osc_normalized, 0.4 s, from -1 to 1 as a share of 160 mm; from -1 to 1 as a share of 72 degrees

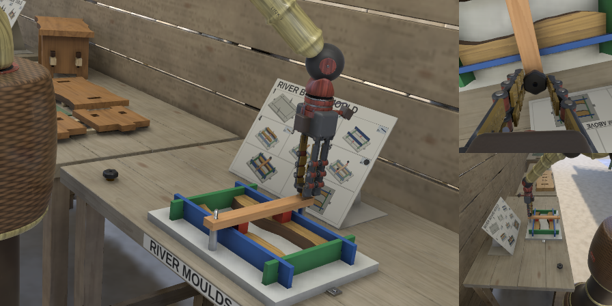R 585 -497 963, 0 0 -100, 23 97 0, 36. Base. Camera -473 -1311 1464, 67 67 -32, 73 -67 10

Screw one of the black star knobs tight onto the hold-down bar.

[0.002, -0.001, -0.001, -0.001, -0.002, -0.064, 0.28, 0.000, 0.000, 0.000]
